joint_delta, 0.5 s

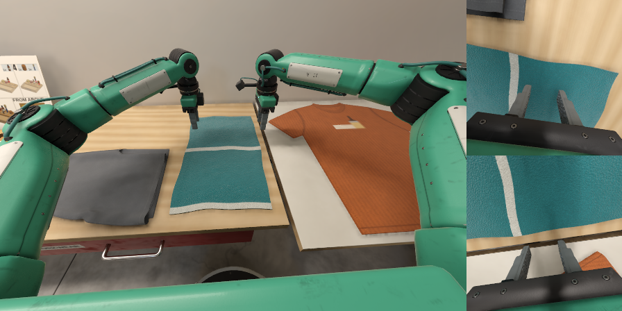R joints 106 30 -101 83 -75 89 -39, 660 -151 233, -2 0 -100, 100 1 -2, 47. L joints 92 24 -79 78 90 -102 -36, 675 113 235, -2 0 -100, 100 -1 -2, 45. Torso joints 445. Base. Camera 138 -5 587, 70 -4 -72, -6 -100 0

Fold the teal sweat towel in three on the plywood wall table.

R462384502262497517383497 L508425477288481521362500 T497 B500500500
